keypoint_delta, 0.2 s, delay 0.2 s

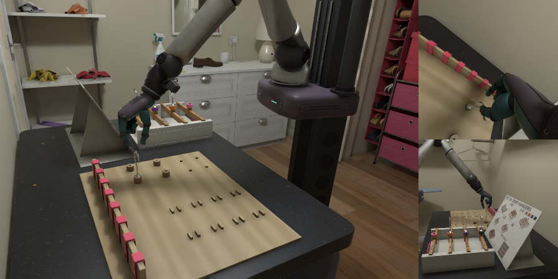R -201 341 815, 0 100 0, -88 0 -47, 14, tips 16 26 125, 15 67 125, 6 43 74, -10 40 66, -21 39 60. Base. Camera 1223, 1 37 93, 100 -3 0

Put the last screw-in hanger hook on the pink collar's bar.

R500507501495501497503501501t500500500i500500500m500500500r500500500l500500500 B500500500
